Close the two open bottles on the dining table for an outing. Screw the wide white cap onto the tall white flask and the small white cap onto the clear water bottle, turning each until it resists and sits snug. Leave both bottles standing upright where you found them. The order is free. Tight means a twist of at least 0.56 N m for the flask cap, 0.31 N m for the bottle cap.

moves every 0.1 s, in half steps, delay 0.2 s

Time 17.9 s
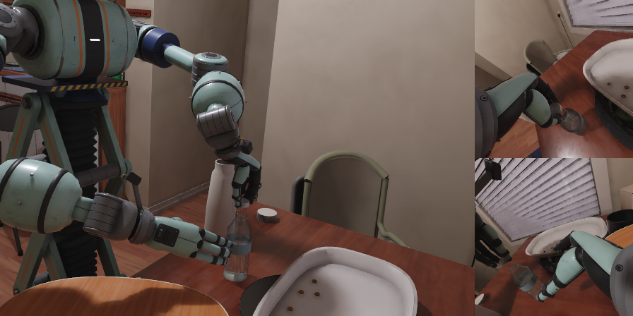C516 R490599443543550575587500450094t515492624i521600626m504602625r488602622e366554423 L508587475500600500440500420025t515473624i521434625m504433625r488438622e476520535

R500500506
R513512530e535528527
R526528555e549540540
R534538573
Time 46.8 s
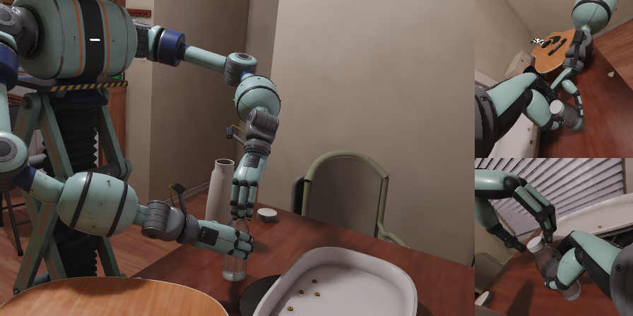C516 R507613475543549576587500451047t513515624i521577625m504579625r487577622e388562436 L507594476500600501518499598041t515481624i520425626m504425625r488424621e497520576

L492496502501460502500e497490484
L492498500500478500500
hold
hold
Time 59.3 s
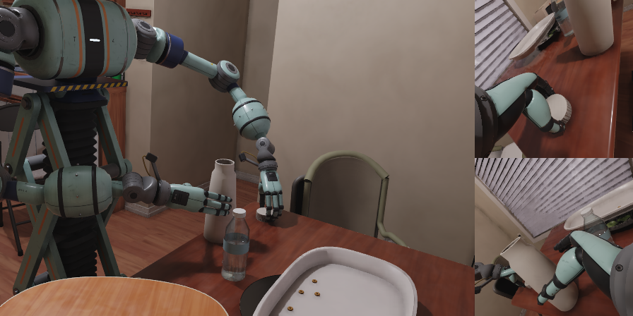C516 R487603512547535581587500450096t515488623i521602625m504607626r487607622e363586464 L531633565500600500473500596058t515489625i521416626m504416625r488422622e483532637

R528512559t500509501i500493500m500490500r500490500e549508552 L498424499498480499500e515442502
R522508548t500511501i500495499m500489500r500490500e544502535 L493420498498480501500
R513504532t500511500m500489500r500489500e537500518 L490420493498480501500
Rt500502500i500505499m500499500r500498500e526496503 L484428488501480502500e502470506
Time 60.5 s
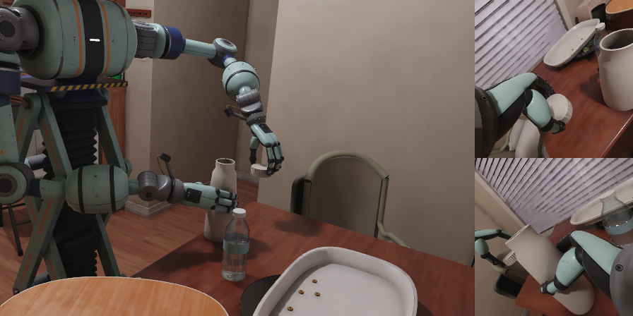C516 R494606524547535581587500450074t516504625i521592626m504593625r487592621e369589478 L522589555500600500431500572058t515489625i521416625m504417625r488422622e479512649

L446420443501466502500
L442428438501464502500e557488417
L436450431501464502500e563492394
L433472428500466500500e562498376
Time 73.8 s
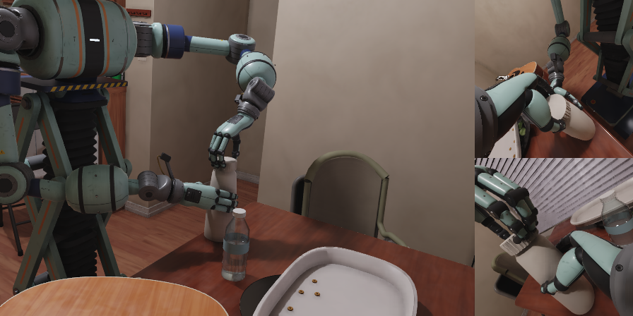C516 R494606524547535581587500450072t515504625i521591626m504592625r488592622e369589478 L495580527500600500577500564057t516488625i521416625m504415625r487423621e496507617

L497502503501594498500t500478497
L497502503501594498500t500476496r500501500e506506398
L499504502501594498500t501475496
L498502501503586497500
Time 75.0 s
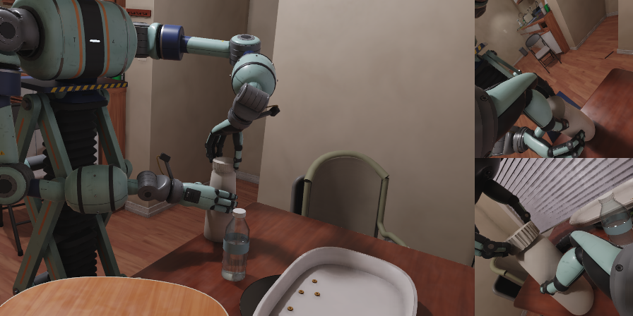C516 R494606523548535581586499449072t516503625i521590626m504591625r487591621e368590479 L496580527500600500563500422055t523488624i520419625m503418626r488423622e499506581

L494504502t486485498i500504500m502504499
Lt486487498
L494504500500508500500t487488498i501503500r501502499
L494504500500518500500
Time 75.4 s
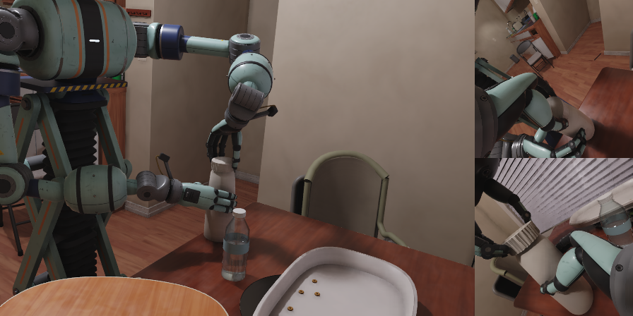C516 R494606523548535581586499449072t516503625i521590626m505591625r487590621e368590479 L496580527500600500552499415053t523487624i521421625m504418626r487423622e499506580

L494504500502526499500r502502500
L492504500502528499500e494500466
L492504500500524500500r502504500
Lt486491499i499502500m500502500r501504499
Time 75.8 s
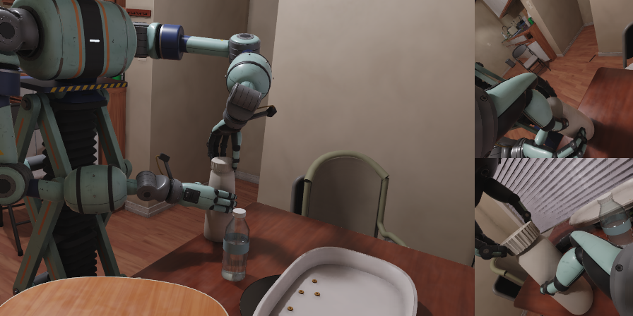C516 R494606523548535581586500449072t516502625i521589626m505590625r488590621e368590479 L496580527500600500545500411052t523486624i522421625m505417625r487422621e499505579

L494506500501506502500t487494500i499500500r501502499
Lt488496500i499499500m500501500
Lt488497500i500498500r501501500
Lt494498500i500499500m500501500r500501500
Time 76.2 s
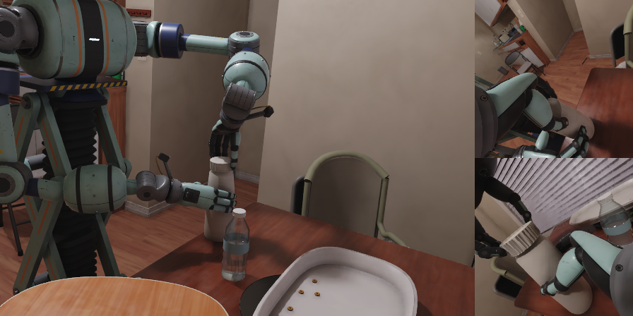C516 R493606523548535581586500449072t515502624i522589626m505590625r488590621e368589478 L496580527501600500536500407049t523485624i521423625m505418625r488422622e499504578

Lt499500500i500501500m500501500
Rt501537496i499487500m499491499 Lt499500500i500501500m500499500r499500500
Lt498501500i501500500r500499500
Li500499500m500498500r500498500
Lt496501500i500498500m500498500r500498500
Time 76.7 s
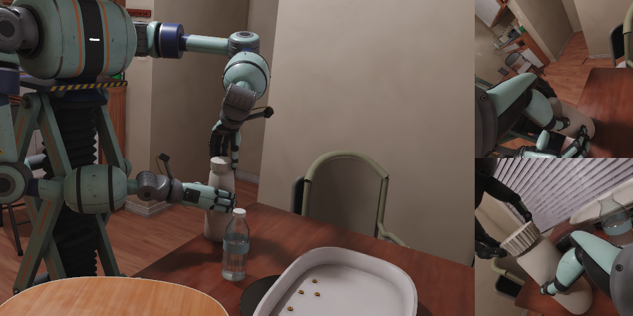C516 R494606523547534581586500450072t515502624i522589626m505590625r488590621e368589478 L496580527500600500535500406051t527487624i521423625m505418625r488421622e499504578

Lt495504500i499495500m500495500r500495500
Rt502537495i499486500 Lt491508500i499488500m500492500r500491500
Lt488510500i499486499m499492500r500490500
Lt487509500i499491500m499495500
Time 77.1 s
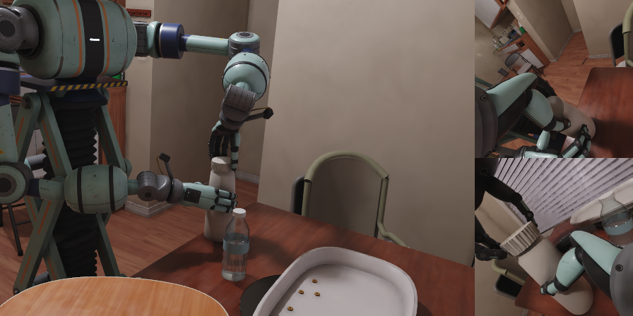C516 R494606523547534581587500450072t515502624i521589626m504591625r488590621e369589478 L495580527500600500535501406057t526490624i522419625m505415625r487419622e499504578

Lt493504500i500498500m499499500
Lt500499500i500502500m500501500
hold
Rt500534495i499483499m500488499 Li500501500m500501500
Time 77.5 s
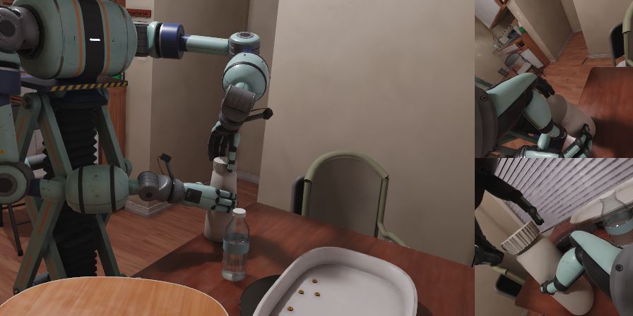C516 R494606524547535581587500450072t516504624i521591626m504592625r487591621e369589478 L495580526500600500535501406078t512500624i521407625m504408625r487409622e499504578

L497498503500488500500t501499500
L497498503500464500500
L497498503500436500500
L499500502500414500500e502518520
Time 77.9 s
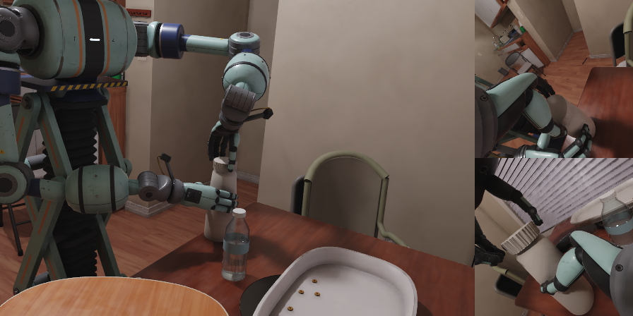C516 R494606524547535581587500450072t516504624i521591626m504592625r487591621e369589478 L495580527500600500538500407074t515498624i521409625m504409625r487409622e499505578

L499498504498410501500
L497498503498422501500
L495500504500444500500
L496498501500472500500
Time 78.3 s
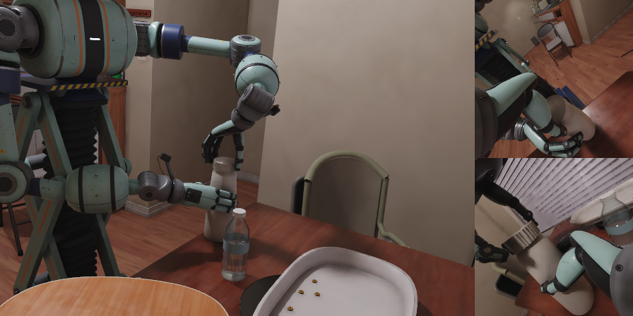C516 R494606524547535581587500450072t516504624i521591625m504592625r487591621e369588478 L495580527500600500581500441073t515497624i521409625m504409625r487409622e500507585

hold
hold
Rt499535495i500483500m501488499
hold
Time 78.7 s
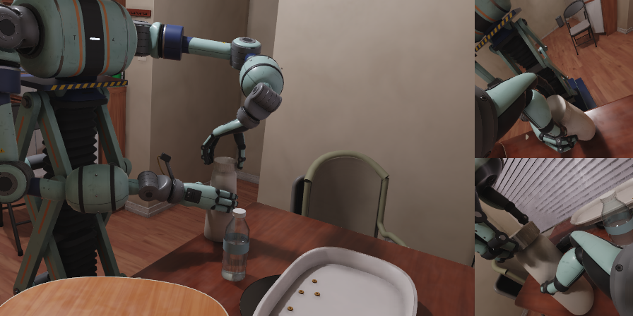C516 R494606524547535581587500450072t516504624i521591625m504592625r487591621e369588478 L495580527500600500593500464073t515497624i521409625m504409625r487409622e500508591

hold
L499498504
hold
hold
hold
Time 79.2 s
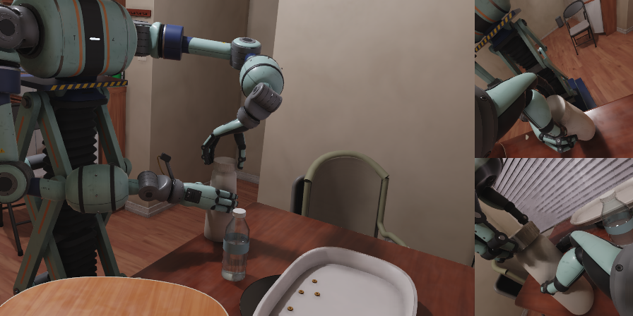C516 R494606524547535581587500450072t516504624i521591626m504592625r487591621e369588478 L495580527500600500593500464073t515497624i521409625m504409625r487409622e500508591

L498500501t500496500i500504500m500503500r500503500
L498500499t500493500i500507500m500507500r500507500
Lt500490500i500510500m500510500r500510500
Lt500495500i500506500m500505500r500505500
Lt501500500i500501500m500500499r500505500
Lt501488500i500506500m500503500r500503500
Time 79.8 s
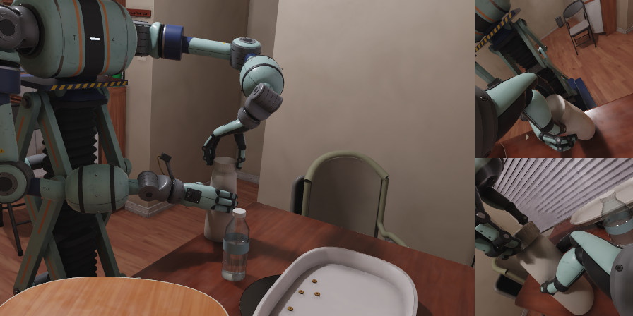C516 R494606524547535581587500450072t516504624i521591626m504592625r487591621e369588478 L495581527500600500593500464064t515493624i521414625m504414625r487413622e500508591

Lt501474497i500513499m500507499
L498498501t502465494i500519498m500510499
Lm500510498
Lt502467493i499521497m500513498r500503500
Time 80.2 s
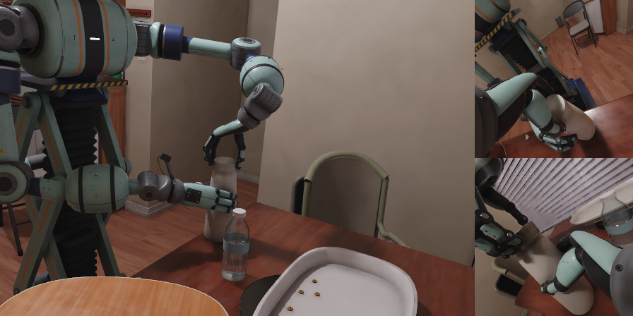C516 R494606524546535581587500450072t516504624i521591626m504592625r487591621e369588478 L495581527500600500593500464059t515490625i521417625m504416625r488420622e500508591

Lt502468493
L497498503500502500500t502469493i499520497m501512498
L497498503500510500500t502471494i499519497r500504499
L496498501500518500500t502473495i499518498m501511498e498498465
L496498501500526500500t500474495i499516498
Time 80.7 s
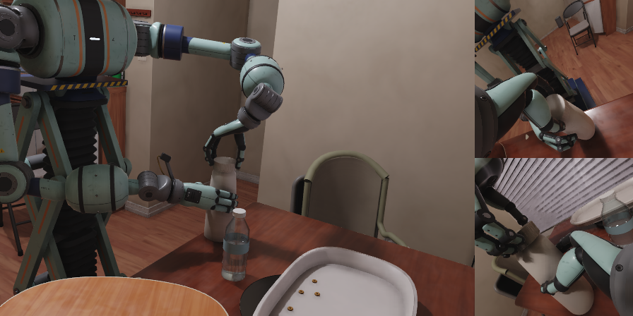C516 R494606524546535581587500450072t516504624i521591626m504592625r487591621e369588477 L496580527500600500593500463057t515488625i522417625m504416625r487422622e500508590

L496498501500532500500t498476496i499515498m500509498r500501500
L498498501500536500500t495477497i500514499m501508499
L498498501501536498500t492479497m501507499r500499501
L496498501501532498500t491480497i501512499m502506499
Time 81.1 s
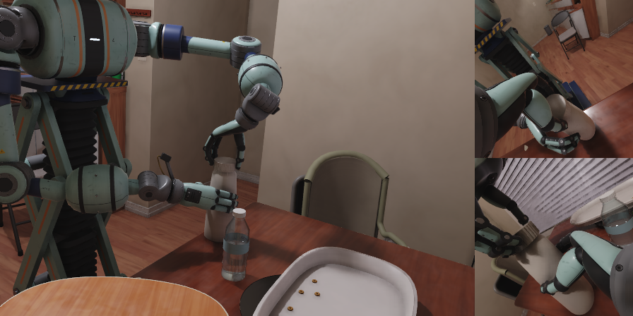C516 R494606524547535581586500450072t516504624i521591626m504592625r487591621e369589478 L495581526500600500586500448056t521489625i520417625m503417625r487424621e500507587

Rt498535495 L496500501500526500500t489482497i501511499r501500500
L496500501500516500500t487483497i501510499
Lt486483497i501509499
R498498507502496499500 Lr501501500
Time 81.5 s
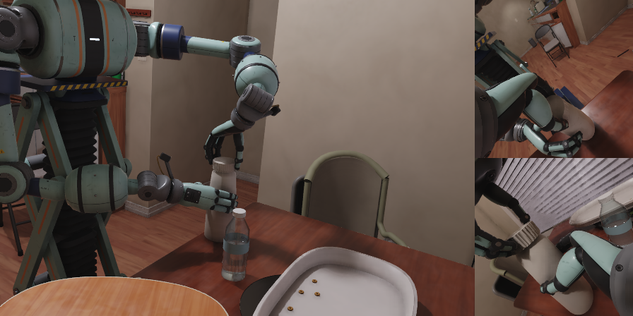C516 R494606523548535581586500449072t516504624i521591626m504592625r487591621e368589479 L496580526500600500573500432055t522488625i520419625m503417625r487423622e499507583

hold
hold
L496500501500520500500
L497500503500534500500
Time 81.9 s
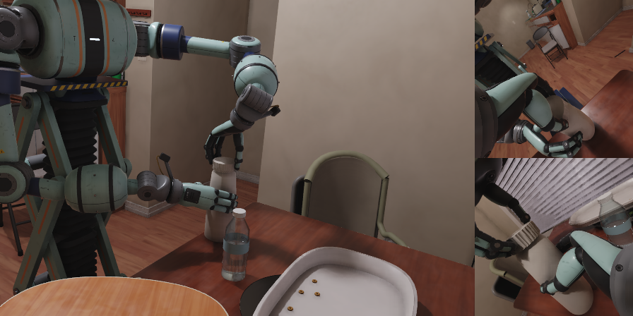C516 R494606523549535580586500448072t516504624i521591626m504591625r487591621e368589480 L496580526500600500572500431055t522488624i521419625m503417625r488423622e499507583

L496500499500526500500
L496500499500512500500t488486498i500503500m501505500r501504499
Lt488487498i500502500m501504500
Lt488488498i500501500
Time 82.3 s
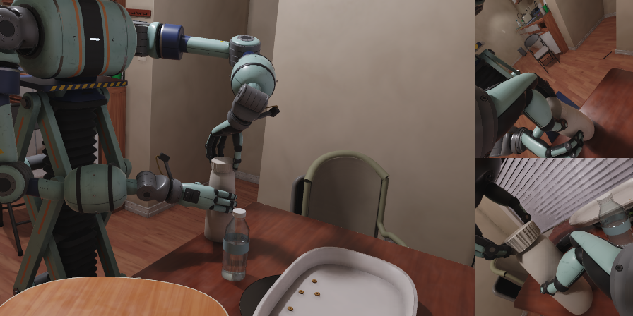C516 R494606523548534581586500449072t516503624i521590626m504591625r487591621e368589479 L496580527501600500562500421052t521487624i521423625m504418625r487422622e499507581

Lt493492499m501503499r501502500
Lt497497500i500501500m500501500r500501500
Lt499500500i500501500m499500500r500499500
Lt498501500i500499500m500499500
